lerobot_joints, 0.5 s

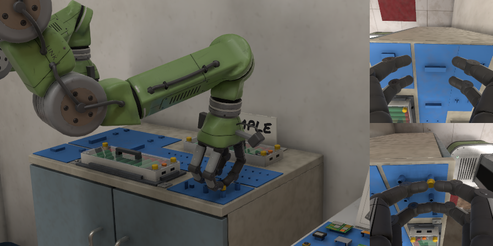R joints 21 -24 39 89 139 136 -68, 377 -265 21, 0 18 -98, -100 1 0, 7, tips 18 -11 131, 18 11 131, -18 6 130, -18 -6 129. L joints 8 -3 42 68 129 136 -60, 506 259 67, 0 0 -100, 100 -1 0, 59, tips 18 38 139, 18 -38 138, -18 -38 139, -18 37 138. Torso joints 808. Base. Camera -505 -939 427, 74 63 -24, 64 -77 -4
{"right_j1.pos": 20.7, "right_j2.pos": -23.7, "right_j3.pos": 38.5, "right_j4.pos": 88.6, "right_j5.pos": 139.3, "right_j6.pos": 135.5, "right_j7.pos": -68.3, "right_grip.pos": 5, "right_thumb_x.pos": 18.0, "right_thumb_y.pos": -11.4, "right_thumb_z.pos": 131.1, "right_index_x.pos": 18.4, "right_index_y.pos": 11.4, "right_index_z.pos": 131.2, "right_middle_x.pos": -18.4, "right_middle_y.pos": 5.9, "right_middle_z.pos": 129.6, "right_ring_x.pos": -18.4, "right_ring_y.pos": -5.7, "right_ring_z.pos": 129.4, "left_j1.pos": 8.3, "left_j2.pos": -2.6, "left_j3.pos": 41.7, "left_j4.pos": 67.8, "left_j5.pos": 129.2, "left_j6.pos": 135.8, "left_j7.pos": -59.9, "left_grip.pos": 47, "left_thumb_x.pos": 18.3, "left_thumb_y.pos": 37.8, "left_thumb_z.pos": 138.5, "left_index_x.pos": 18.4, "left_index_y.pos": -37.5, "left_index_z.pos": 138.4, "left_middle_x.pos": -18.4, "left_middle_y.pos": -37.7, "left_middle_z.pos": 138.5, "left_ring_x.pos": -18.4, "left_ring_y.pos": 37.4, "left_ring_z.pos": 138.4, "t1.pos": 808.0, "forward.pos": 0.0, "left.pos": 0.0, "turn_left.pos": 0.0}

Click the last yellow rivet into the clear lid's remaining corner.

{"right_j1.pos": 13.5, "right_j2.pos": -28.4, "right_j3.pos": 45.6, "right_j4.pos": 92.7, "right_j5.pos": 132.3, "right_j6.pos": 145.8, "right_j7.pos": -67.6, "right_grip.pos": 0, "right_thumb_x.pos": 18.2, "right_thumb_y.pos": -1.0, "right_thumb_z.pos": 124.5, "right_index_x.pos": 18.4, "right_index_y.pos": -4.6, "right_index_z.pos": 121.7, "right_middle_x.pos": -18.4, "right_middle_y.pos": -6.4, "right_middle_z.pos": 121.3, "right_ring_x.pos": -18.4, "right_ring_y.pos": 6.4, "right_ring_z.pos": 121.4, "left_j1.pos": 8.3, "left_j2.pos": -2.6, "left_j3.pos": 41.7, "left_j4.pos": 67.8, "left_j5.pos": 129.2, "left_j6.pos": 135.9, "left_j7.pos": -59.9, "left_grip.pos": 47, "left_thumb_x.pos": 18.3, "left_thumb_y.pos": 37.4, "left_thumb_z.pos": 138.2, "left_index_x.pos": 18.4, "left_index_y.pos": -37.3, "left_index_z.pos": 138.1, "left_middle_x.pos": -18.4, "left_middle_y.pos": -37.2, "left_middle_z.pos": 138.3, "left_ring_x.pos": -18.4, "left_ring_y.pos": 37.5, "left_ring_z.pos": 138.8, "t1.pos": 807.9, "forward.pos": 0.2, "left.pos": 0.1, "turn_left.pos": 0.0}
